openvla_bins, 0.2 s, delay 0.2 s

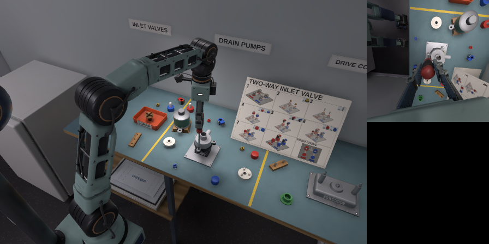R 61 -9 932, 0 74 67, 11 -67 74, 33. Base. Camera 868, -2 -74 -68

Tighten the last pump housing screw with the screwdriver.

129 128 128 131 191 186 0 128 128 128
